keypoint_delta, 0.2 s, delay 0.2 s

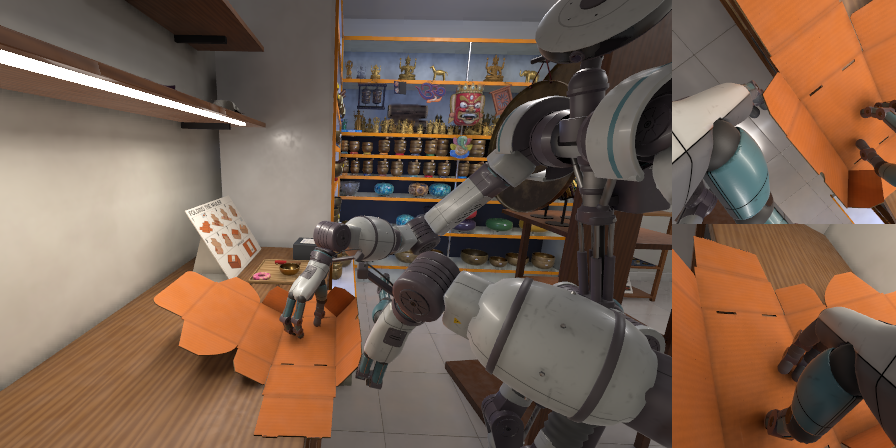R -63 453 776, 0 100 0, -66 0 -76, 49, tips 22 23 153, 30 93 154, 6 93 154. L 92 367 639, -5 30 95, 21 -93 30, 119, tips 22 44 130, 30 -160 130, 6 -160 132. Base. Camera 1316, 1 22 98, 100 -3 0

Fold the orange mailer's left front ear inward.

R501511501503500504497501497t499498500i501502501m500500500 L496500499499500500499500499t500500500i500500501m500500500 B500500500
